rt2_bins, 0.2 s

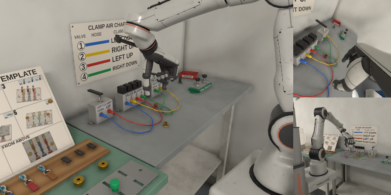R 557 27 143, 3 -1 -100, 13 -99 1, 54, tips 21 15 176, 21 118 178, 9 62 105, -14 57 93, -30 55 85. Base. Camera -99 674 479, 69 -62 -38, -67 -74 0

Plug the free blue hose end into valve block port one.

1 128 128 128 128 128 128 154 128 128 128 128 128 128 128 128 128 128 128 128 128 128 128 128 128 128
